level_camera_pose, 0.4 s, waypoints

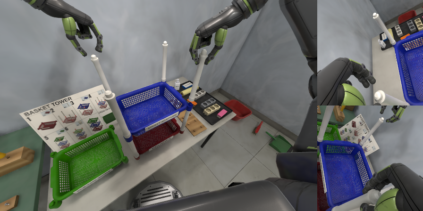R 146 158 357, 0 100 2, -97 0 25, 13, tips 15 31 124, 24 60 125, 6 58 125, -10 42 56, -22 42 51. L -237 140 396, 0 100 0, -61 0 -79, 36, tips 15 -21 124, 23 -72 125, 6 -73 125, -10 -40 66, -22 -39 60. Base. Head -10 47. Camera 692, 0 73 68, 100 0 0
R536539339500600502403500525013t500500500i500500500m500500500r500500500l500500500 L441535349500600500439500421036t500500500i500500500m500500500r500500500l500500500 B500500500 E500500

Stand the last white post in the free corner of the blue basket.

R537545337499600505403498525000t501515496i498492498m499493497l501499500 L441535349499600500439499421036l500500499
